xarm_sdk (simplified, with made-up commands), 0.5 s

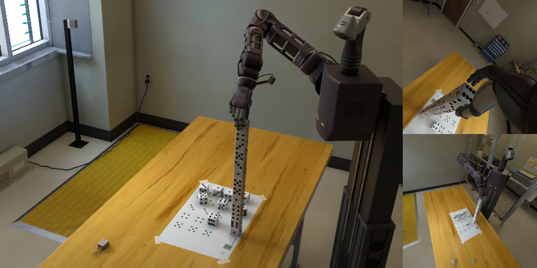R 389 -11 482, -1 0 -100, 46 89 0, 57, tips 12 5 105, 20 74 106, 6 74 105, -8 34 53, -18 33 48. Base. Camera 661 1537 1261, -7 -88 -47, -100 7 2
arm.set_servo_cartesian([388.6, -11.0, 481.6, -179.8, -0.3, 152.4])
arm.set_gripper_position(597)
arm.move_thumb(12.2, 4.7, 104.8)
arm.move_index(19.9, 73.7, 105.6)
arm.move_middle(5.6, 74.1, 105.1)
arm.move_ring(-8.2, 34.2, 52.9)
arm.move_little(-18.4, 33.4, 48.3)
base.move(0.0, 0.0, 0.0)

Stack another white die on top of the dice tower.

arm.set_servo_cartesian([447.2, -55.3, 502.2, -179.5, 0.1, 152.9])
arm.set_gripper_position(598)
arm.move_thumb(12.3, 4.4, 104.7)
arm.move_index(19.9, 74.5, 105.5)
arm.move_middle(5.6, 74.3, 105.2)
arm.move_ring(-8.2, 33.8, 55.3)
arm.move_little(-17.5, 32.5, 49.7)
